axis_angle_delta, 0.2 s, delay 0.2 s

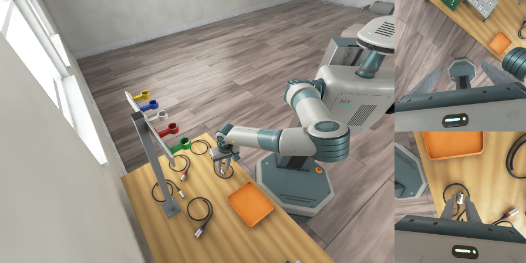R 378 -551 39, 0 0 -100, 49 -87 0, 29. L 521 -39 475, 0 0 -100, 0 -100 0, 128. Camera 903 -535 854, -67 -17 -72, -20 98 -5

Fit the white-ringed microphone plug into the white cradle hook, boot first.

right position: 0.0 0.1 -2.4; rotation: -0.98 -0.15 -0.12 0.5
left position: 0.0 0.0 0.0; rotation: -0.52 -0.86 0.04 0.1
